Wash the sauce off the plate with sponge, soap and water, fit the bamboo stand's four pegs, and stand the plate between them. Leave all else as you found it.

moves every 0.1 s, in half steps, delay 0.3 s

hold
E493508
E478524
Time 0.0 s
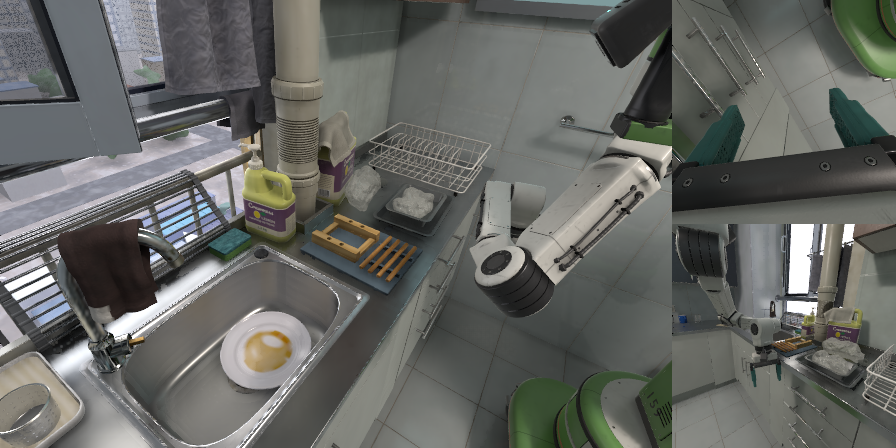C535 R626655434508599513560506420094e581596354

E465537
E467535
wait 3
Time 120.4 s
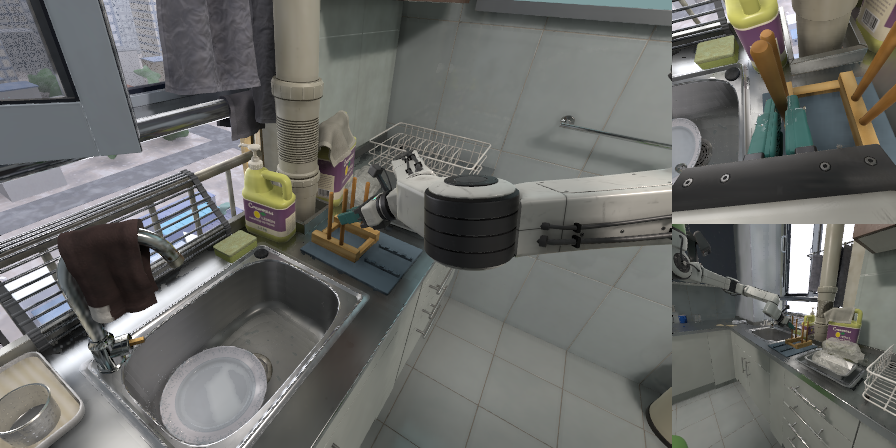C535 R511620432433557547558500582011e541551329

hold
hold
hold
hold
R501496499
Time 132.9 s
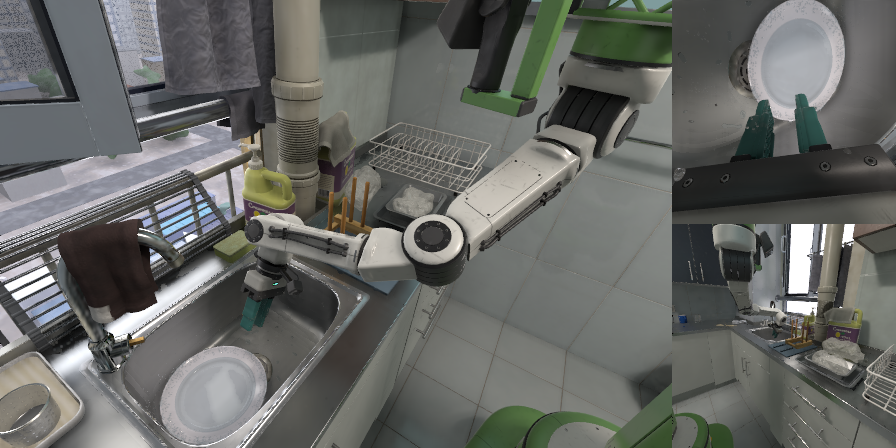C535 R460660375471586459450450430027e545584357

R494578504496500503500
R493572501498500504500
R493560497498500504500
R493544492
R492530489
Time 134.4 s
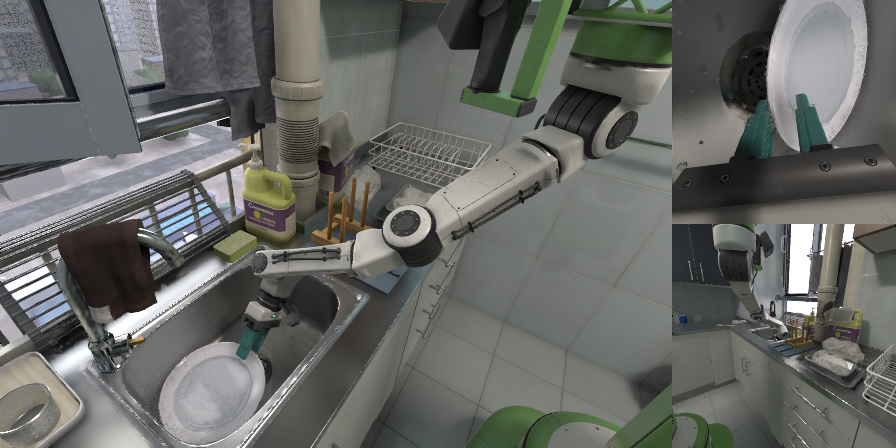C535 R455683373462575447456434439028e541592377

R488466479489500510500
R492474483490500507500
R493484486494500504473
hold
hold
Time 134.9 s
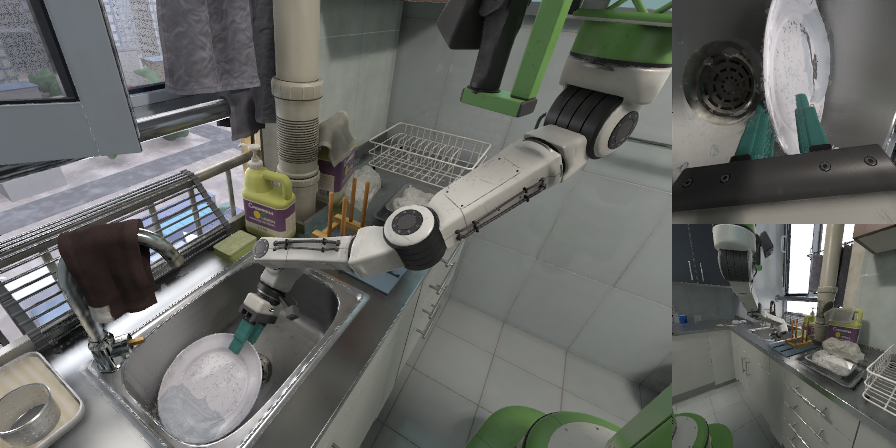C535 R452673369456566439462425446027e541589372

R498496495
hold
hold
hold
hold
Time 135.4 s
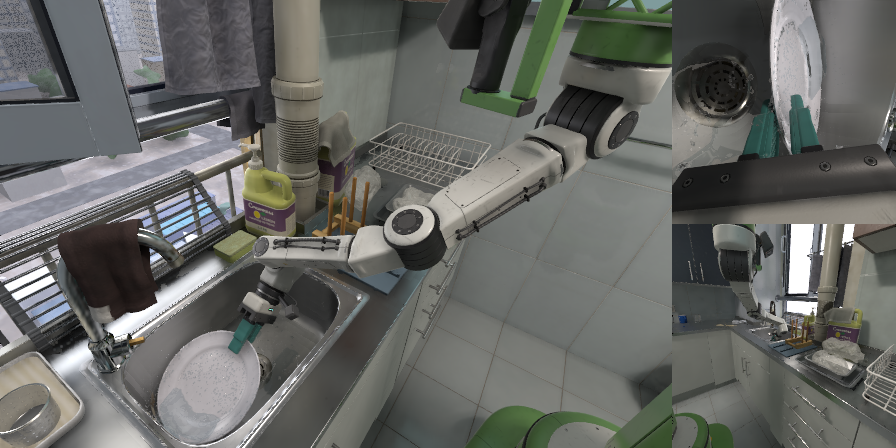C535 R452672368455565438463424447013e541589372

hold
hold
hold
R495484491497498501500
R495474491504498495500
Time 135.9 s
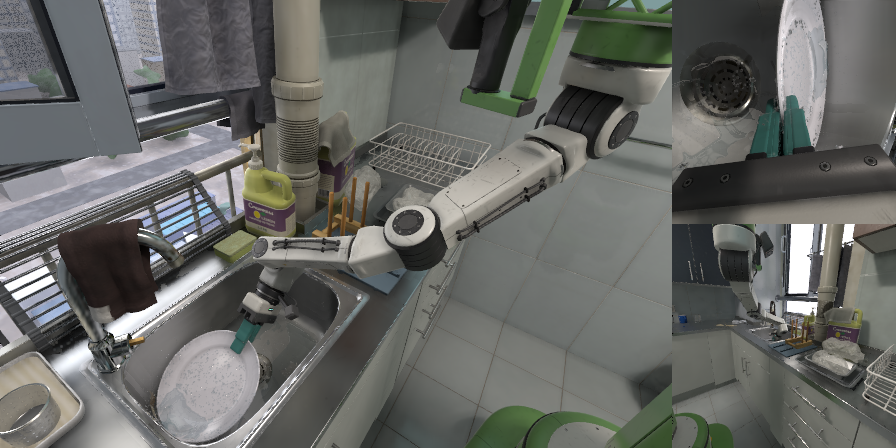C535 R452673368456567440461426446008e541589371

R496460494514500489500
R500452496523500484500
R504444502530500479500
R506436505533500478500
R511436514533500478500
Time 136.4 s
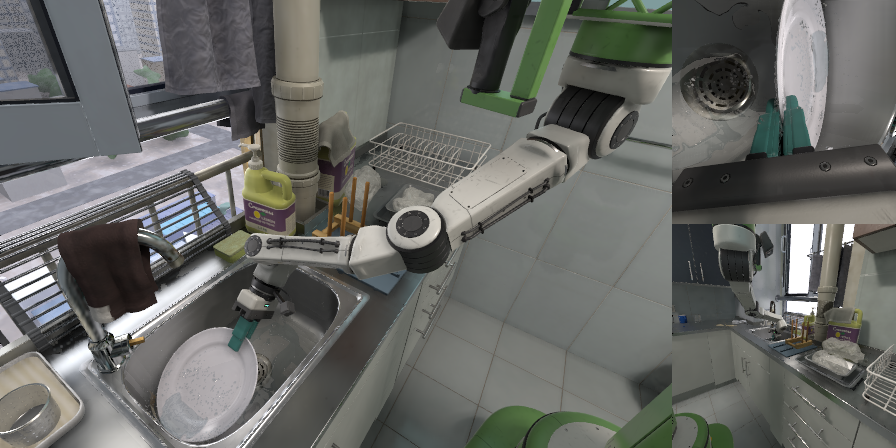C535 R452668367462575446457434439008e541586367

R518438519533500478500
R523440522533500478500
R524440524533500478500
R529440529533500478500
R535440534533500478500
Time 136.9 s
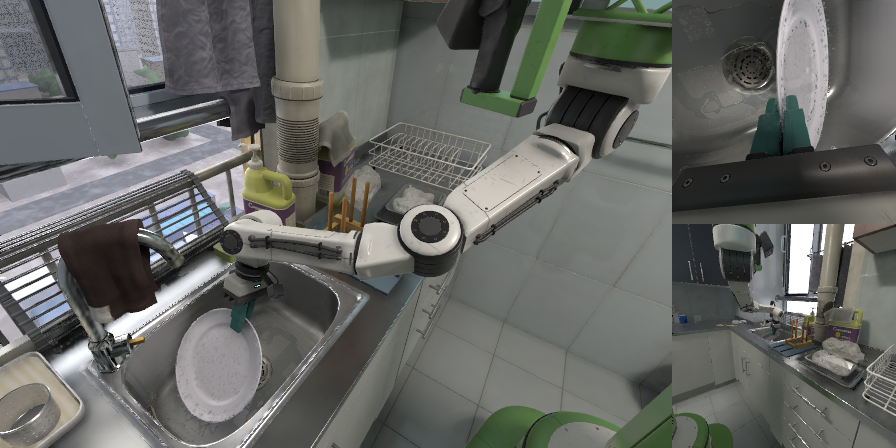C535 R455653371481594473445467423008e542580358

R542438542533500478500e503486484
R546436548533502478500e502488486
R549438547533502478500e505496489
R544442543530500479500e502500496
R533456533523500484500e501500498
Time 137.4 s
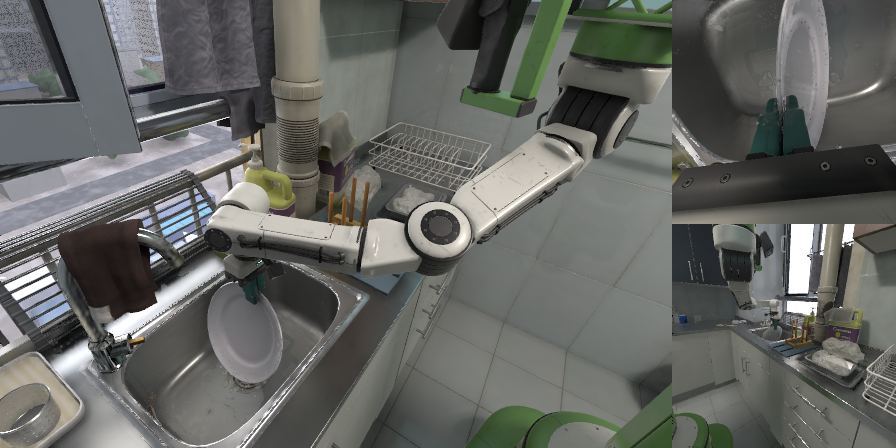C535 R464638380502600503442504418008e542576354

R520470523514500489500
R511482510507500494500
hold
hold
hold
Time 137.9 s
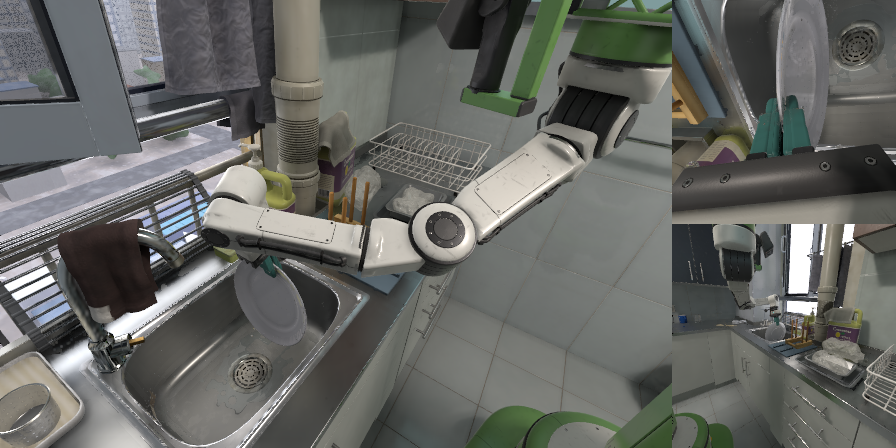C535 R473628388517596523445529422008e543575353

R502488501
R504474502
R504454502
R505438503
R505422503e496466485
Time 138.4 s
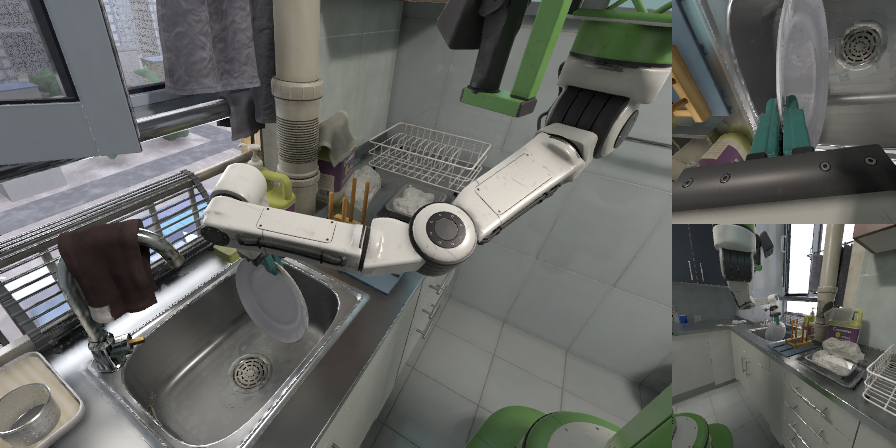C535 R473626389517596524445529422008e543575353

R506412505e492446479
R508410506501494498500e494436475
R510418507502486496500e499436473
R509434509504476495500e505452476
R508452511505466494500e508478482
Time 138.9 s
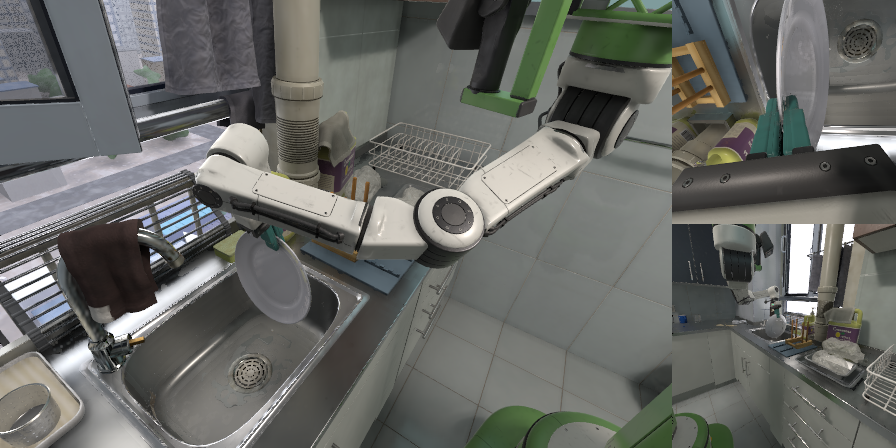C535 R475608390517596524445529422008e542568349

R509468513506460492500e511500485
R509478513504456491500e513508486
R507482512504456491500
R507482512506454492500
R507482512507452490500
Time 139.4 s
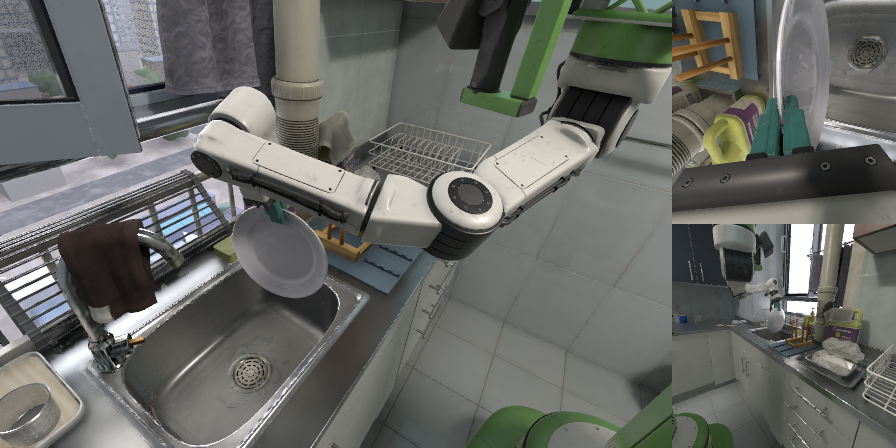C535 R477595393514594532471535411008e543558344

R509482513507452490500
R507480512507452490500e518512484
R508482515507450490500e519510482
R507482512507452490500
R507482510507454490500
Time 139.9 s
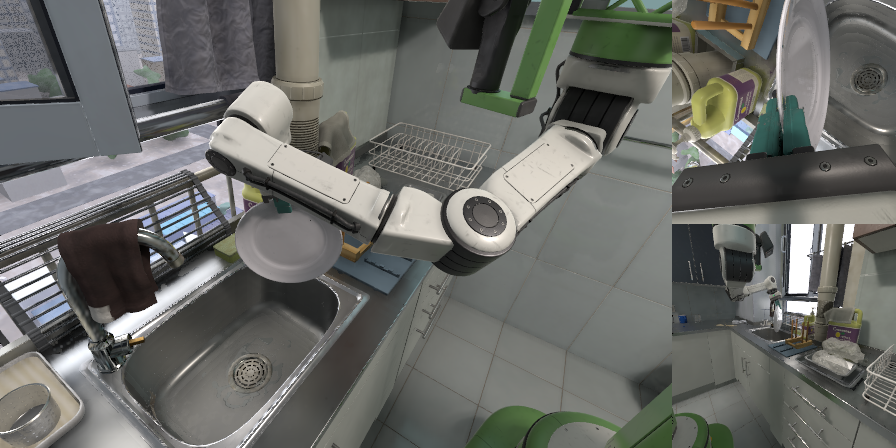C535 R479591396506591541514540410008e547563340

R507482510507454490500
R507482512505454489500
R507482512507454490500
R507482510507454490500e515502487
R506484507506458492500
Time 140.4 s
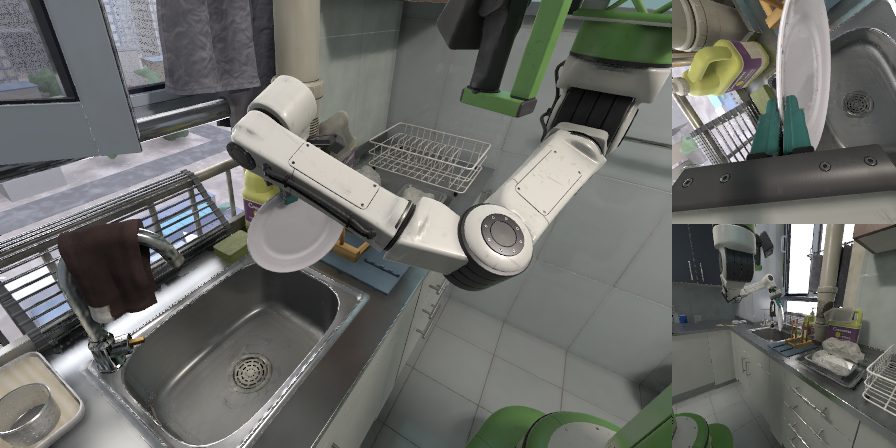C535 R481587399494588547554542427008e551566337

R506486507504466491500
R504490506505476494500
R503492504504486497500
R502496501501494498500
hold
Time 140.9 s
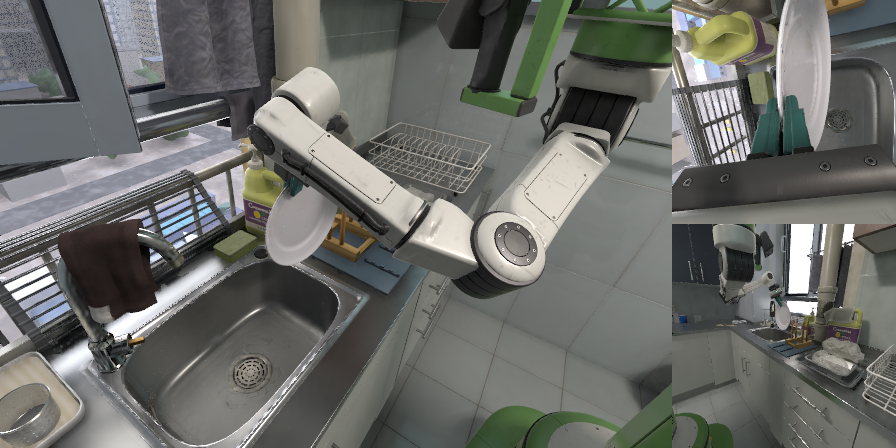C535 R482583402484587547579539454008e554567334

hold
R500496500502500501500
hold
R505496503
R510496511
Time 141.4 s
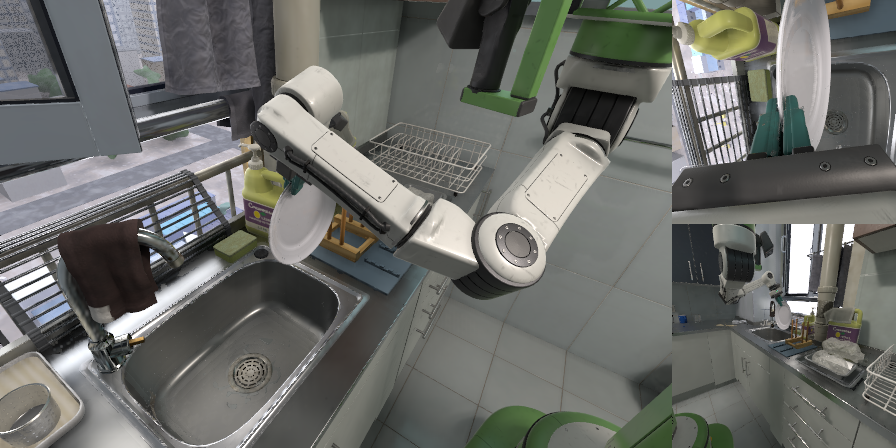C535 R482583402483587547582539458008e555567334

R516498523
R525498536502498501500
R533496544e502506501
R533496547504500502500e499504502
R531498543
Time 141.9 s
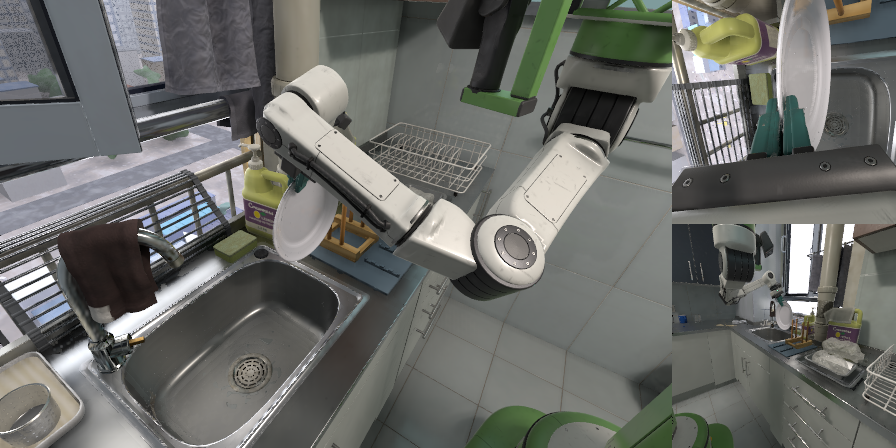C535 R485583406482587547582539458008e555568334

R531500539
R528500535
R527504532
R527504532
R528504531
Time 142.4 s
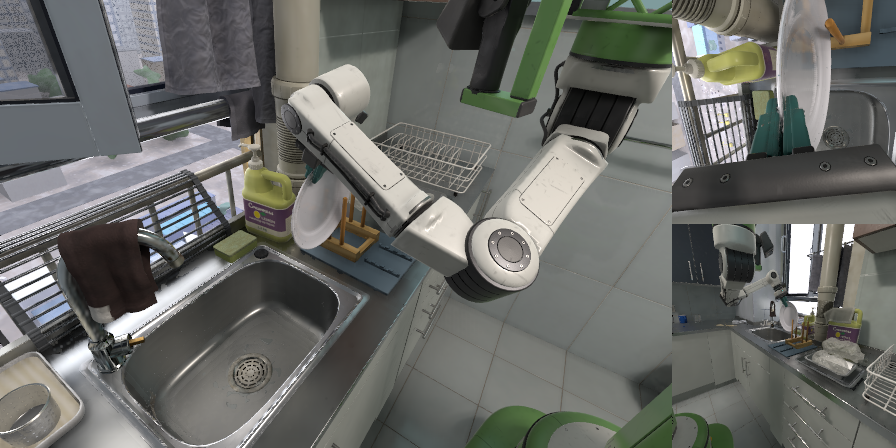C535 R493583417481586548581541459008e555570335

R526504530
R524506529e498504504
R524506529
R522506528
R522508528
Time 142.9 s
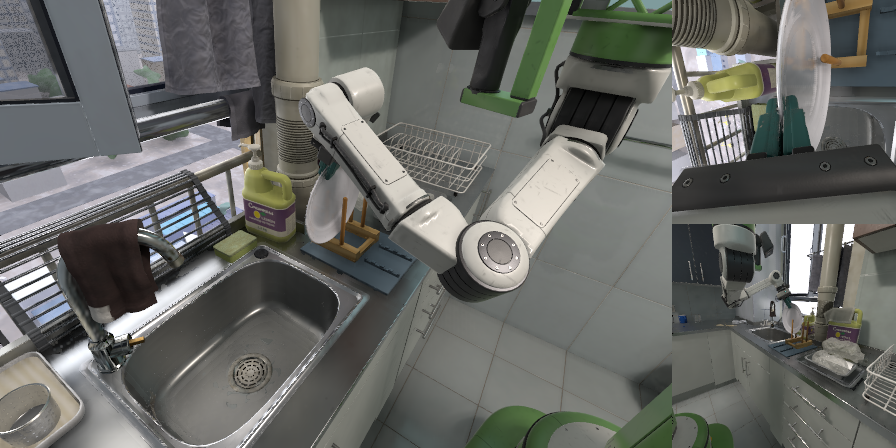C535 R500585425481586548581541459008e554573338

R521508530
R522508528
R520508527
R520508527
R519508525e494502508
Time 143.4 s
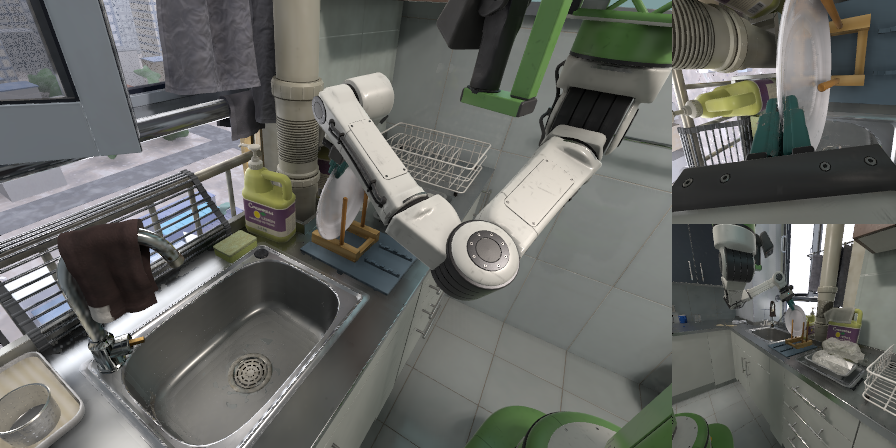C535 R505588433481586548581541459008e552575340

R517508521
R512506517
R509508513
R507508508
R506510505
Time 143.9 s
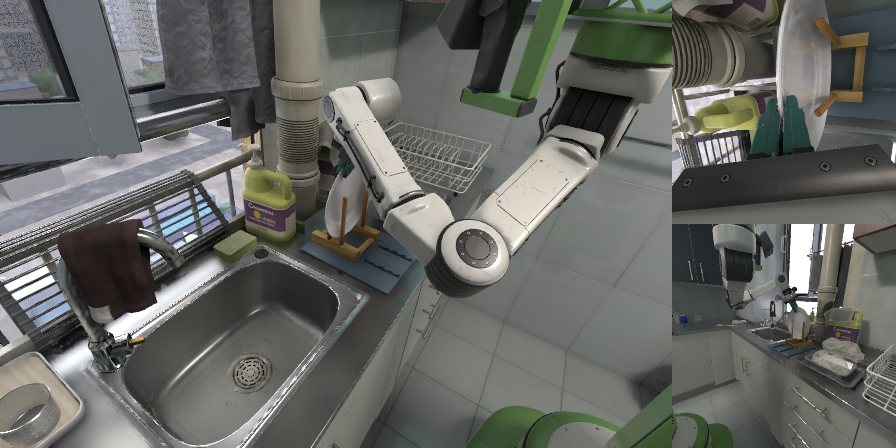C535 R510591439481586548581541459008e551576343

R503510504
R500508500
R501504498
hold
hold
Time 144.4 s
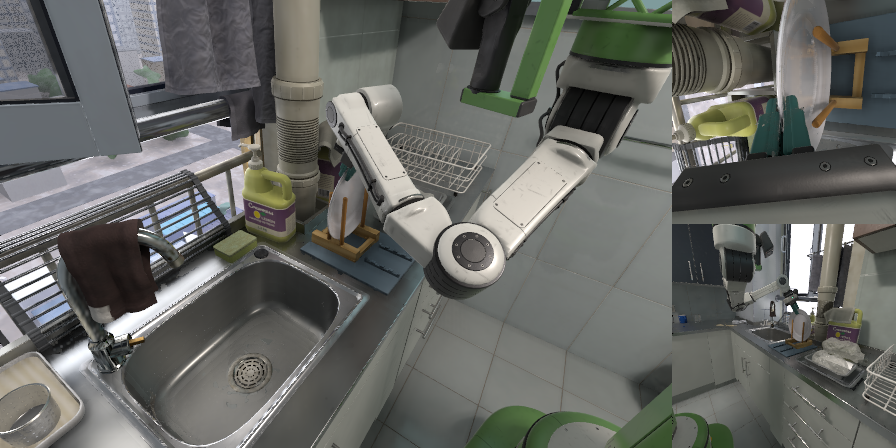C535 R511594441481586548581541459008e551578344

R500498500
hold
hold
hold
hold
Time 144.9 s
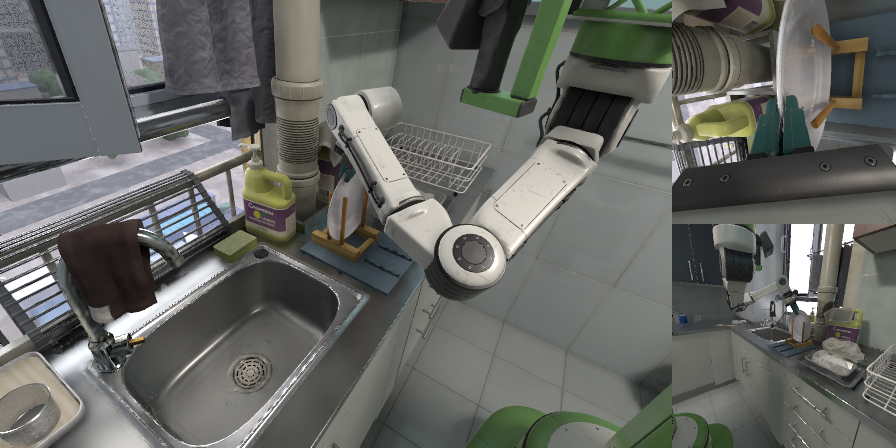C535 R511595441481586548581541459008e551579344

hold
hold
hold
R501500498
hold
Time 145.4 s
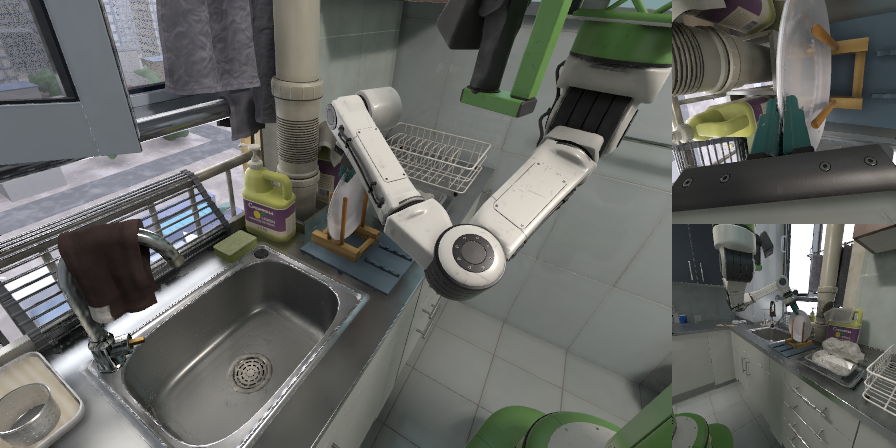C535 R511595441481586548581541459008e551579344

R500502500500498500526
hold
hold
hold
hold
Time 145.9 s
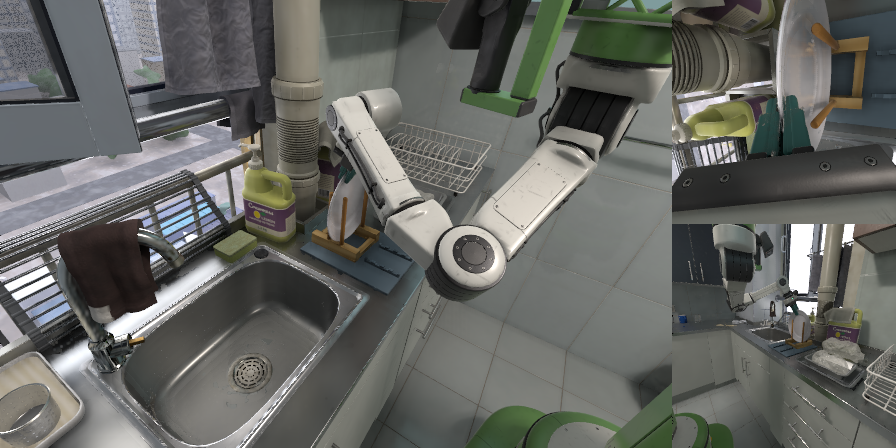C535 R511595441481586548582541459008e551579344

hold
hold
R504494497
R503486493
R507474486
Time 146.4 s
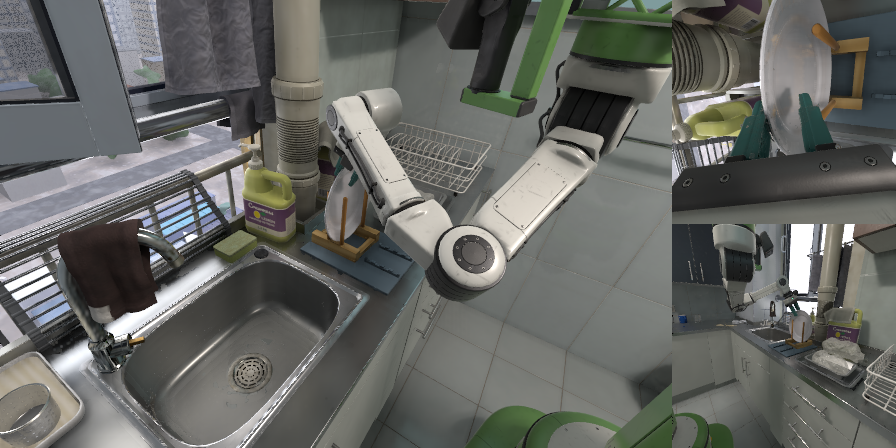C535 R511595441481586548582541460034e551579344

R509464480
R519460478e503474479
R530462479
R550466483
R565472488
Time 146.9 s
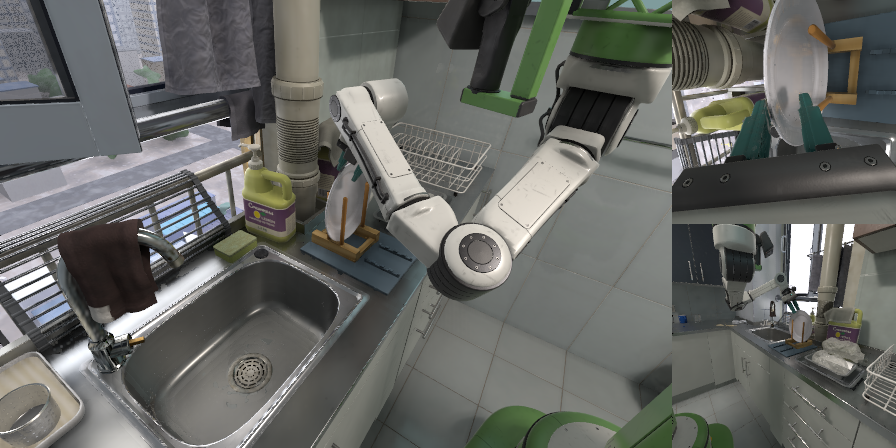C535 R513589438481586548582541460034e552577342

R575476491
R575476491
R562482494e508490488
R542488495e504488491
R521494499500502500500
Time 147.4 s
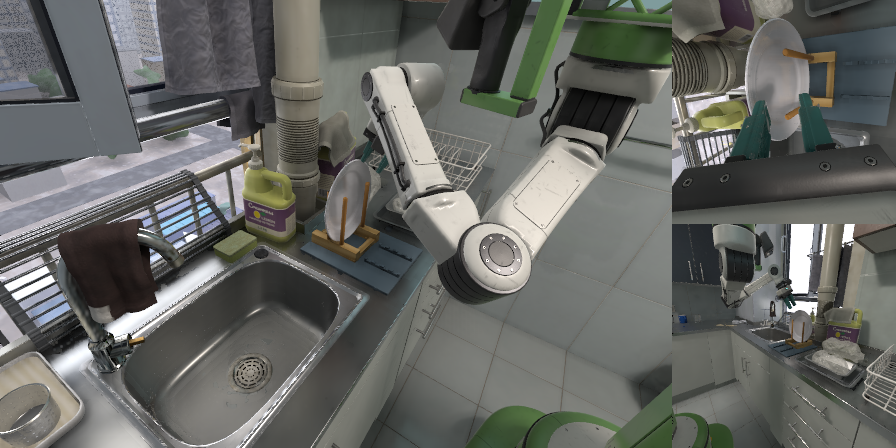C535 R528581434480586548582541460034e554574337

hold
hold
R500500500
hold
hold
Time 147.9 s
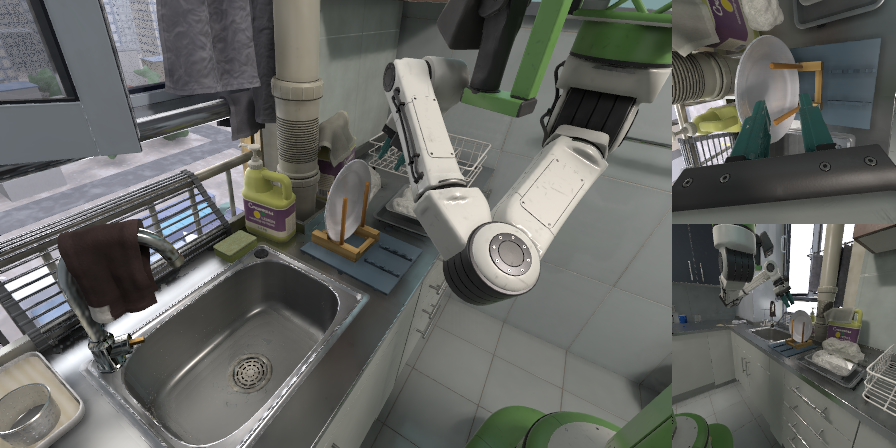C535 R536579433481586548581541459034e555572335

hold
hold
hold
hold
hold
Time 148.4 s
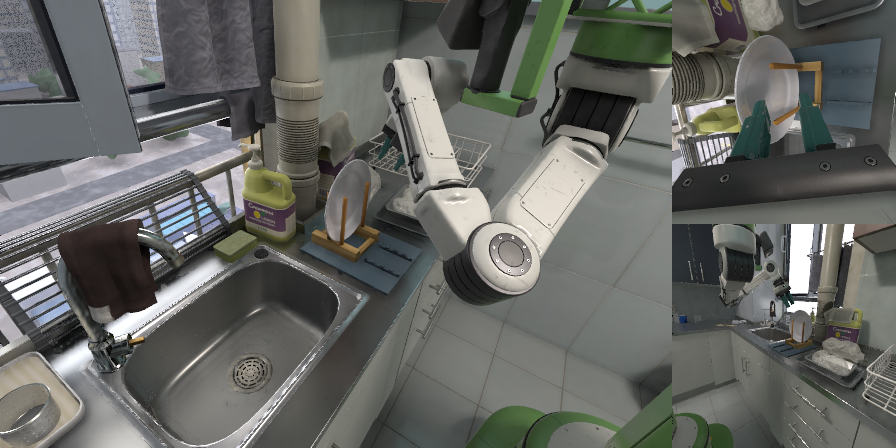C535 R536579433481586548581541459034e555572335

hold
hold
hold
hold
hold
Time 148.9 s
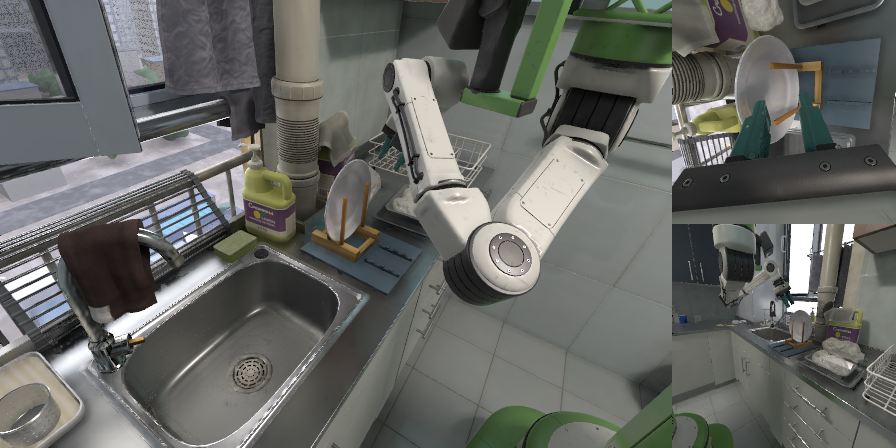C535 R536579433481586548581541459034e555572335

hold
hold
hold
hold
hold
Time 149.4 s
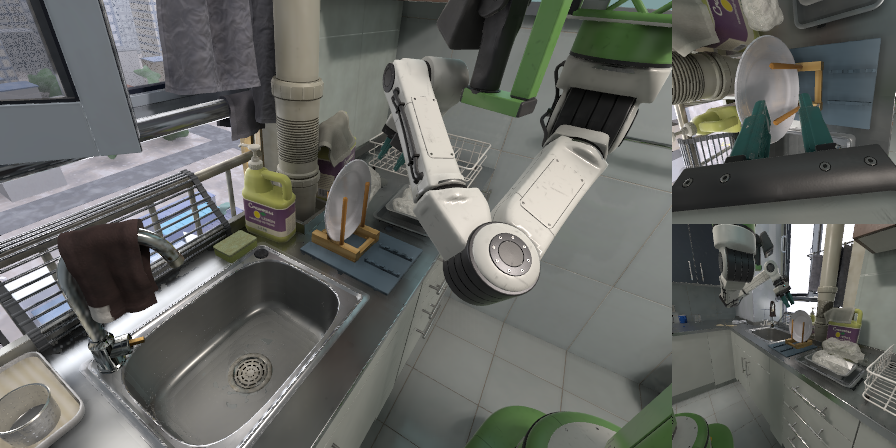C535 R536579433481586548581541459034e555572335

done
